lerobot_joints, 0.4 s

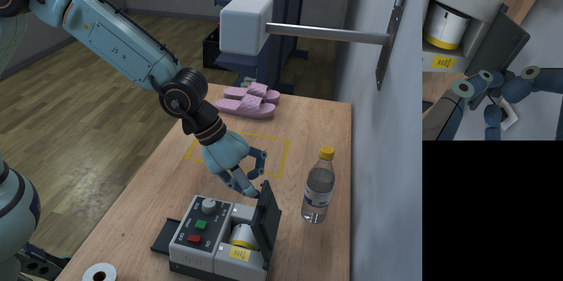R joints 40 28 92 4 20 2, 500 -442 199, 40 -39 -82, 59 -58 57, 13, tips 0 6 144, 16 9 108, -16 9 108. Torso joints 288. Camera 174 -888 706, 38 73 -57, 89 -45 0
{"j1.pos": 40.5, "j2.pos": 28.2, "j3.pos": 91.8, "j4.pos": 4.4, "j5.pos": 20.3, "j6.pos": 2.0, "grip.pos": 9, "thumb_x.pos": 0.0, "thumb_y.pos": 5.8, "thumb_z.pos": 143.5, "index_x.pos": 16.5, "index_y.pos": 9.4, "index_z.pos": 107.9, "middle_x.pos": -16.1, "middle_y.pos": 9.5, "middle_z.pos": 108.4, "t1.pos": 288.0}

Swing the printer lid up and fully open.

{"j1.pos": 40.8, "j2.pos": 34.2, "j3.pos": 81.5, "j4.pos": 4.3, "j5.pos": 23.2, "j6.pos": 2.0, "grip.pos": 9, "thumb_x.pos": 0.0, "thumb_y.pos": 4.7, "thumb_z.pos": 144.6, "index_x.pos": 16.6, "index_y.pos": 9.4, "index_z.pos": 107.9, "middle_x.pos": -16.6, "middle_y.pos": 9.7, "middle_z.pos": 109.1, "t1.pos": 288.0}
